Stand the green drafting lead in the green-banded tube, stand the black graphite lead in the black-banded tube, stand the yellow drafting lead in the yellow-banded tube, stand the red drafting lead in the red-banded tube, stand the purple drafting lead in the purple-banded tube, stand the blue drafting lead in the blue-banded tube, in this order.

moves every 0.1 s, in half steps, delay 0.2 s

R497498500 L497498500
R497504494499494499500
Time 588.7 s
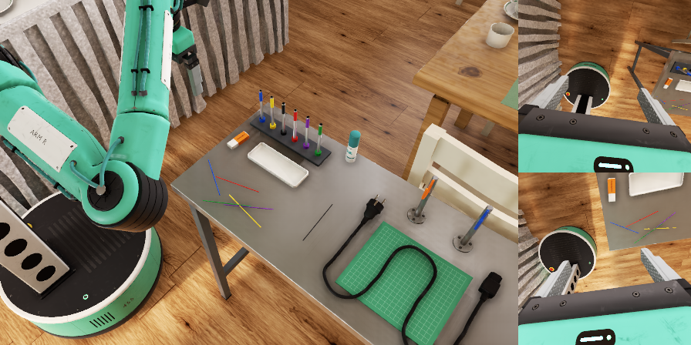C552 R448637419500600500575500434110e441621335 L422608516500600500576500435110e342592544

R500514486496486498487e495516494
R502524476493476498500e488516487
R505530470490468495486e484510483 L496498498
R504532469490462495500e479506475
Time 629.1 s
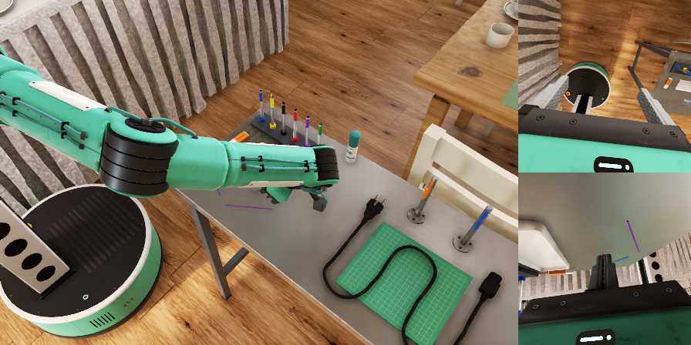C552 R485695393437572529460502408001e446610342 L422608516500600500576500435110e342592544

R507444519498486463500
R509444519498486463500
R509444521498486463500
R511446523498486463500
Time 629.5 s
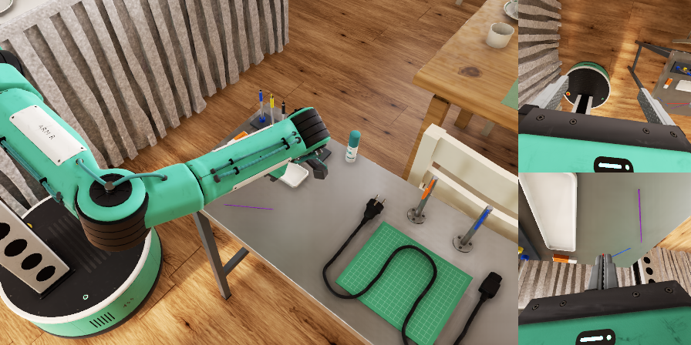C552 R487684396453585523470509405001e436625330 L422608516500600500576500435110e342592544

R512446524500486465500
R512448524500486465500
R513450526498486463500
R515452527498486463500
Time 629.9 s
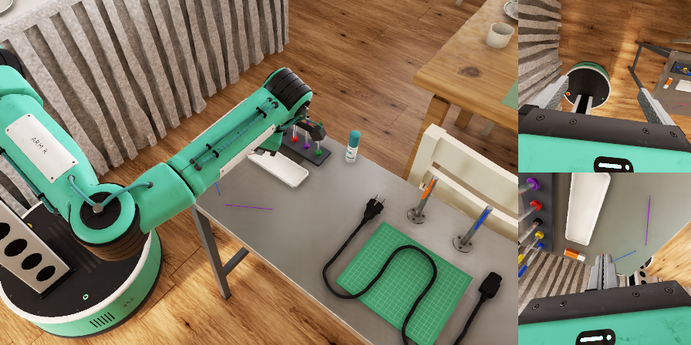C552 R490673401475595518483514402001e434629328 L422608516500600500576500435110e342592544

R516452529498486463500
R516452529500486465500
R518452530500488465500
R519454532498488463500
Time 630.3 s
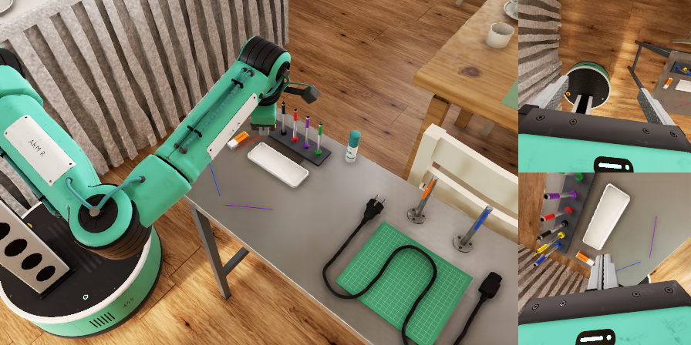C552 R493663407500599515497515401001e434629328 L422608516500600500576500435110e342592544

R520458533498486463500
R522458535498486463500
R523460536498486463500
R524462537500486462500
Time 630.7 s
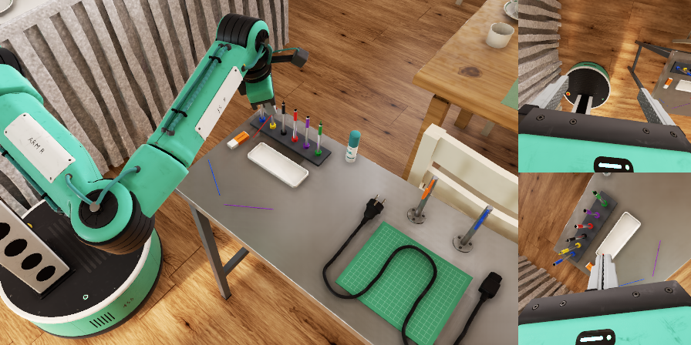C552 R498654413524596515510513401001e435627329 L422608516500600500576500435110e342592544

R524466540501486463500
R526470542500486465500
R524476540499488467500
R522484535498490472500
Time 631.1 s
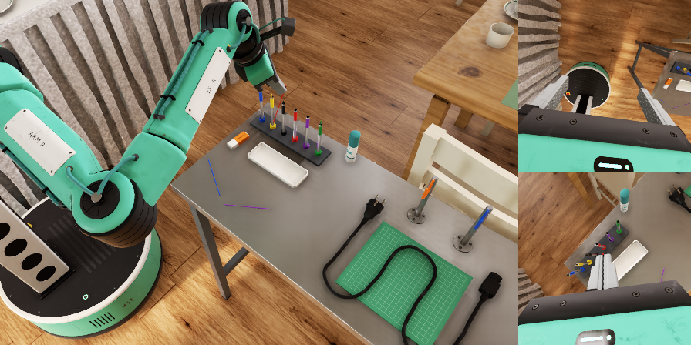C552 R504646421547587517523507403001e437623331 L422608516500600500576500435110e342592544

R515492524499492479500
R508496514500494486500
R501498507
hold
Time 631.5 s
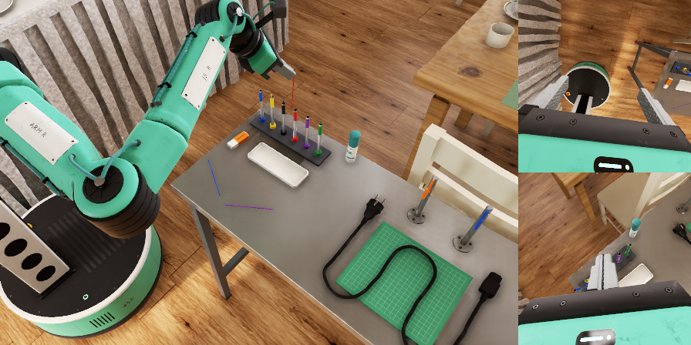C552 R509643429562576520531500405001e439619332 L422608516500600500576500435110e342592544

hold
hold
R499500499
R500504497
R500510497
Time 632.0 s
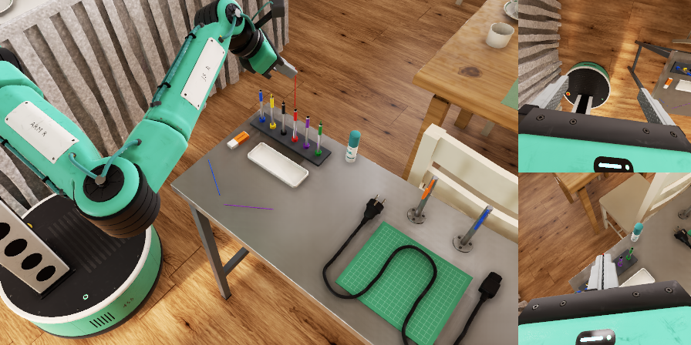C552 R510643430564574521532499405001e439619333 L422608516500600500576500435110e342592544

R499514499
R497522500
R497532500
R497546500e500494497
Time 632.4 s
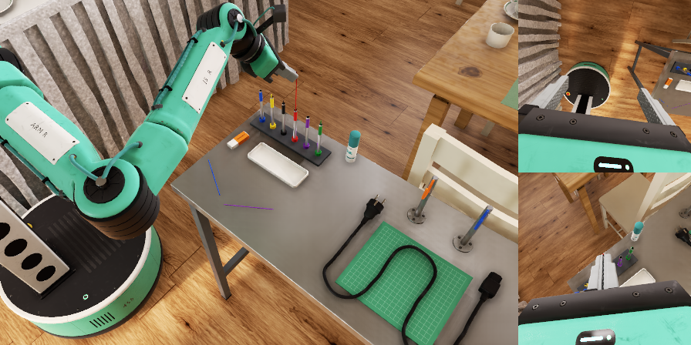C552 R510646429564574521532499405001e439619332 L422608516500600500576500435110e342592544

R496558498
R494568500
R497568500
R497560500
